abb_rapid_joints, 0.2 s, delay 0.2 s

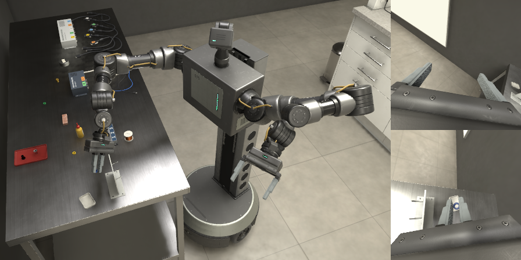R joints 98 20 -96 86 -48 -12 -118, 697 -29 167, 53 44 -72, 83 -11 55, 15. L joints 42 129 -22 144 -42 -17 -34, 397 516 372, 87 21 -44, 23 -97 -2, 110. Torso joints 702. Base. Camera 962 913 1291, -46 -54 -70, -77 64 1
T_ROB_R: MoveAbsJ [97.8,19.9,-96.1,85.6,-47.6,-11.8,-117.6], vmax, fine, tool0;
T_ROB_R: g_MoveTo 14.8;
T_ROB_L: MoveAbsJ [41.5,128.6,-21.7,143.6,-42.5,-16.7,-34.3], vmax, fine, tool0;
T_ROB_L: g_MoveTo 110.0;
Set_torso [702.2];
Set_base [0.0,0.0,0.0];

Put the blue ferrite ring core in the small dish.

T_ROB_R: MoveAbsJ [87.2,23.2,-91.3,73.7,-41.4,-2.8,-109.8], vmax, fine, tool0;
T_ROB_R: g_MoveTo 0.5;
T_ROB_L: MoveAbsJ [41.5,128.6,-21.7,143.6,-42.5,-16.8,-34.2], vmax, fine, tool0;
